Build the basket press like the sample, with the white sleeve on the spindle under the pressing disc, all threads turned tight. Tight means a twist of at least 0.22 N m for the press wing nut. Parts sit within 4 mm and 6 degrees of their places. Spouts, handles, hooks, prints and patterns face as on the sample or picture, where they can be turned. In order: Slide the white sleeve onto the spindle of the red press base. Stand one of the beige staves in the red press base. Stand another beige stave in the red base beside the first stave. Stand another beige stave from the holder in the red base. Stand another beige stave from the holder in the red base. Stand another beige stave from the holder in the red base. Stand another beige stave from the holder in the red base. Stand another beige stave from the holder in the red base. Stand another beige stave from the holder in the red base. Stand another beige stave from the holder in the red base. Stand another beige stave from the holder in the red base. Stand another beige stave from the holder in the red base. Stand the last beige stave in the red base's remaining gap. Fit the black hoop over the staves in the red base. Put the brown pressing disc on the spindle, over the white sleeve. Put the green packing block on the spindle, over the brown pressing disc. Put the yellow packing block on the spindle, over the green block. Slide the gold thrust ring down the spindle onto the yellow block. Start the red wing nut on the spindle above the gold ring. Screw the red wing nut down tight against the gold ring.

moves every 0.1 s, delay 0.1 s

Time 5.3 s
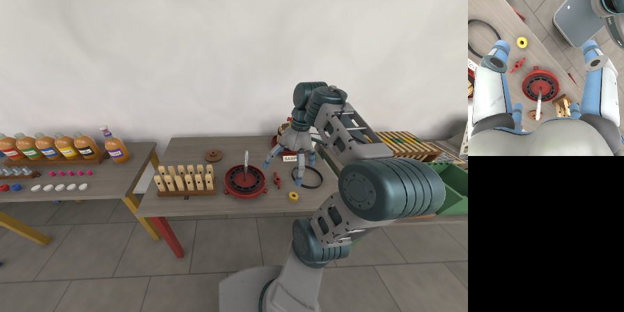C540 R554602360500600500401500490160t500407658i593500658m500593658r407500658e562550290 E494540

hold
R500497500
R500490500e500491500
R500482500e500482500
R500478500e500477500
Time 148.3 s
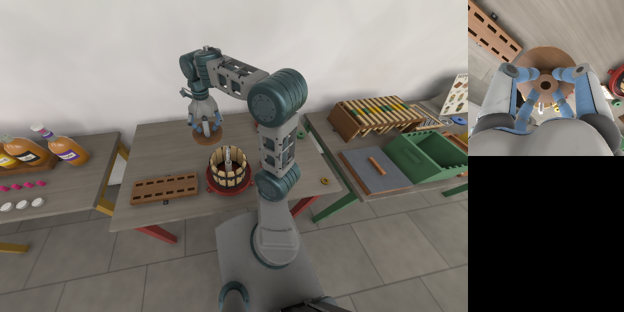C553 R473616372499600501598501518040t500470656i529500657m500529657r470500657e526546321 E488554

R537491467
R531498474
R524502480
R516504487
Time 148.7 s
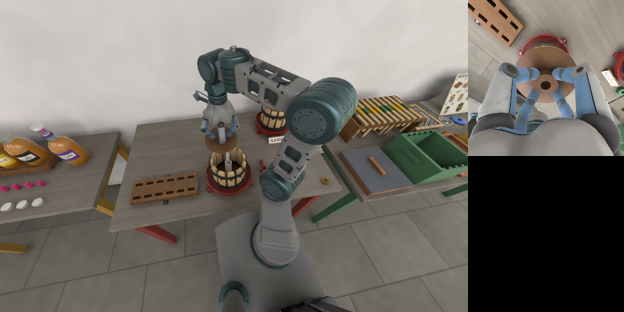C553 R490612357499600501598501518040t500470656i529500657m500529657r470500657e544545307 E488554

R509504492
hold
hold
hold
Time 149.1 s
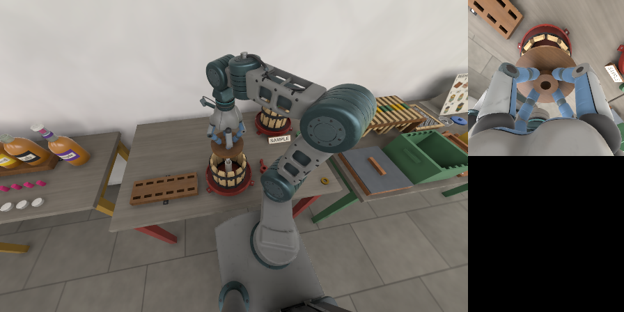C553 R494613354500600500598500518040t500470656i529500657m500529657r470500657e547545305 E488554

R500503500
R500507499
R500508500t500523490
R500509500
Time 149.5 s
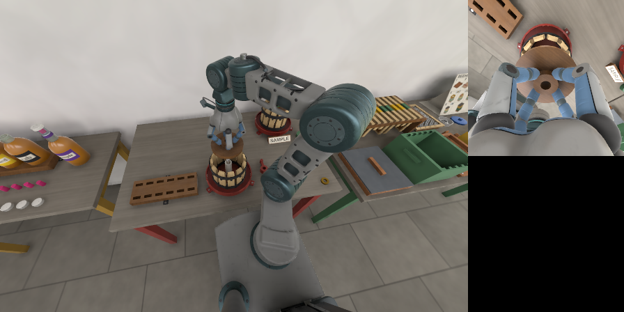C553 R494615354500600500598500518040t500470656i529500657m500529657r470500657e547545305 E488554

R500515500e501499504
R500522500e500499505
R501531500e497499506
R500537500
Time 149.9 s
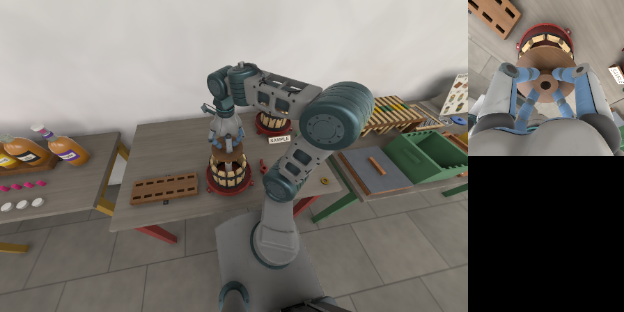C553 R494622354500600500598500518040t500470657i529500657m500529657r470500657e546545306 E488554

R500538499
R500535499
R500529500
R500523500
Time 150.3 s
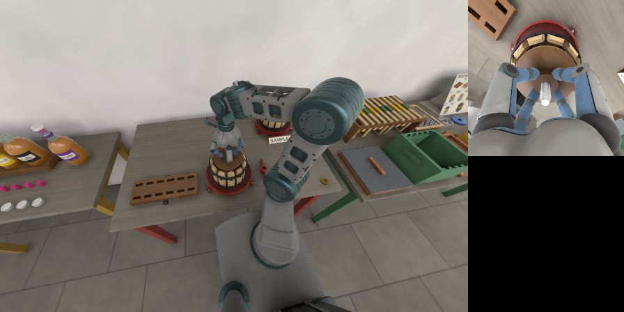C553 R494639354500600500598500518040t500470657i529500657m500529657r470500657e542544311 E488554

R500515500
R500508500
R500503500
hold
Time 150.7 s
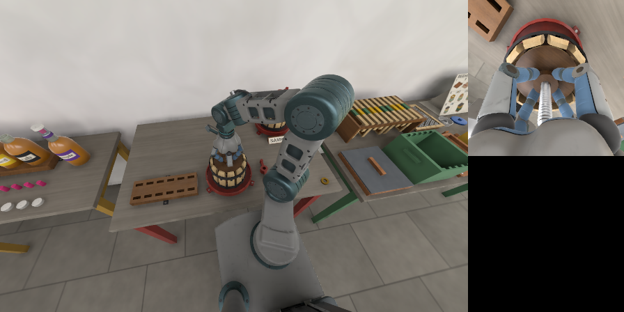C553 R494645354500600500598500518040t500470657i529500657m500529657r470500657e540544312 E488554

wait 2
Rt500512496i481500492m499481492r519500492
Rt500501500i500500501m500501500r500500501
R500498500t500498500i502500500m500502500r498500500
R500497500t500496500i504500500m500504500r496500500
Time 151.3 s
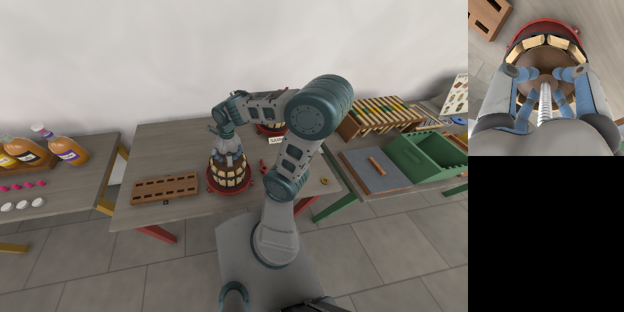C553 R494645354500600500598500518044t500468657i531500658m500532657r468500658e540544312 E488554

R500493500t500490500i511500499m500510500r490500499
R500486500t500488500i513500499m500513500r488500499
R500472500t500491500i510500500m500510500r491500500
R501459502t500496500m500505500
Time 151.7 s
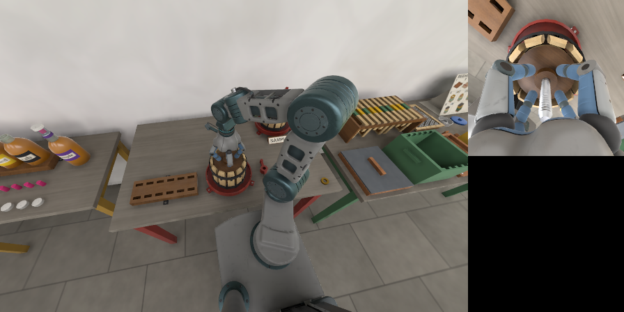C553 R494641354500600500598500518064t500458657i541500657m500541657r459500657e542544311 E488554

R505454508
R511456516
R520467526
R528480535
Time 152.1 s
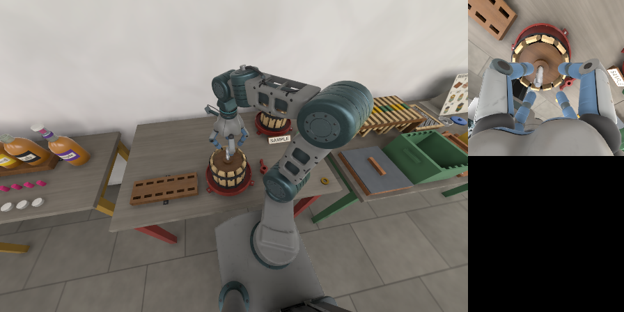C553 R498621360499600500598501518069t500456657i544500657m500544657r456500657e546544307 E488554

R537494541
R543505542
R547513540
R548518538501498499500e509503521
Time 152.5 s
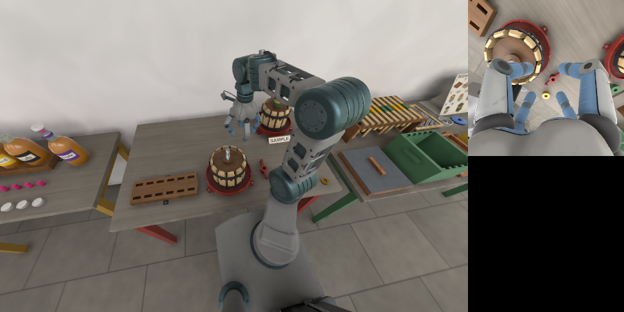C553 R513621375499600499598501518069t500456657i544500657m500544657r456500657e546544311 E488554

R549521535501490499500
R550522532501480500500
R551523529501473500500
R552524527501469500500
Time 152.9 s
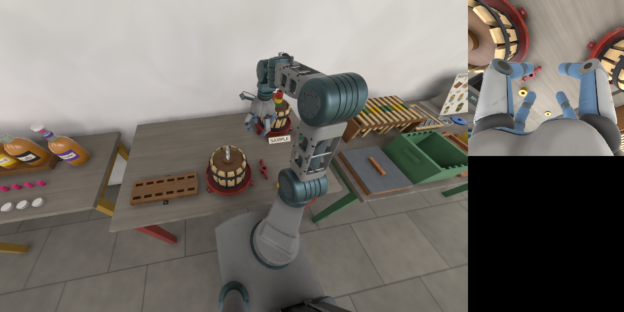C553 R533629390500600499593501537069t500456657i544500657m500544657r456500657e550546321 E488554

R553525526501465500500
R553525524501463500500
R553525522501462499500
R554525521501462499500
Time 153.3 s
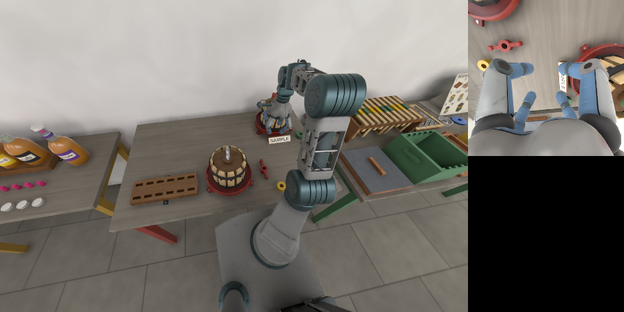C553 R556640400499600499563501578069t500456657i544500657m500544657r456500657e558551331 E488554

R554526520501463500500
R554527520501466500500
R554527520501470499500
R552528520500475499500
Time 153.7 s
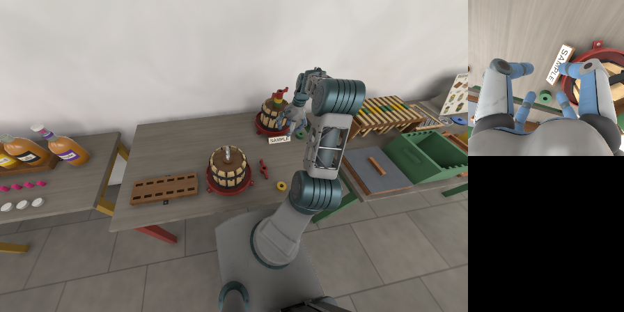C553 R579651409499600500516500599069t500456657i544500657m500544657r456500657e568559341 E488554

R550529522500484499500e526536524
R547530524501492500500
R540529524
R531527524
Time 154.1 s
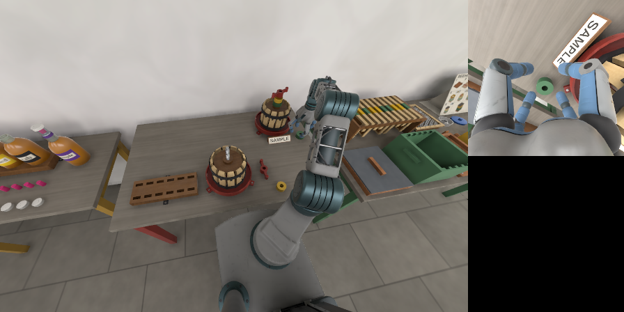C553 R600663418499600499495501600069t500456657i544500657m500544657r456500657e579574352 E488554

R521523522
R514518518
R508513513
R504509510
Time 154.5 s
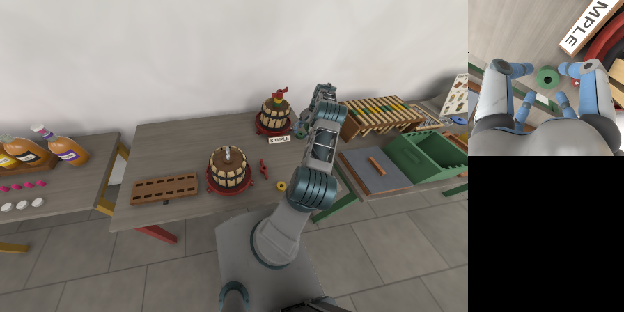C553 R609673426499600500495500600069t500456657i544500657m500544657r456500657e583592361 E488554

R502505506
hold
hold
hold
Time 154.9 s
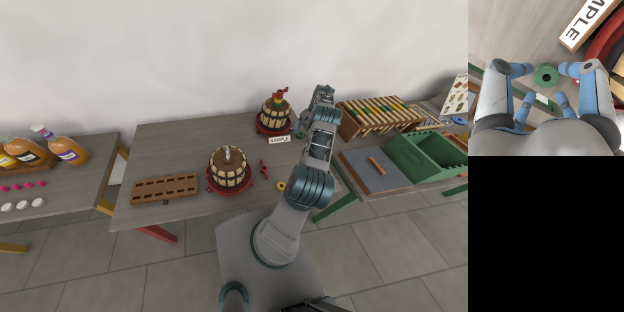C553 R610674428500600500495500600069t500456657i544500657m500544657r456500657e583595362 E488554

R500506501
R500512501t500504500i495500500m500495500r505500500
R500517501
R500517500t500505500i495500500
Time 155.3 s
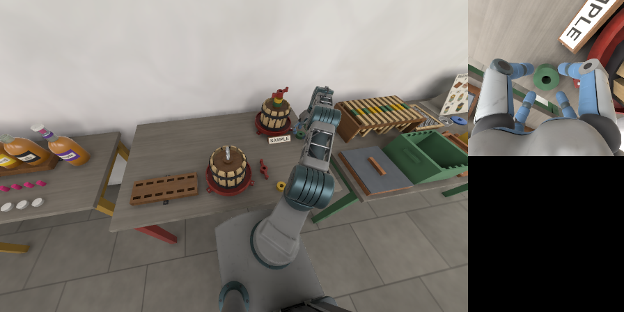C553 R609677428500600500495500600065t500458657i542500657m500542657r458500657e583596363 E488554

R500513500t500504500i495500500m500496500r504500500
R500508500t500504500i495500500m500496500r504500500
Rt500504500i495500500m500496500r504500500
R500501500t500504500i495500500m500496500r504500500
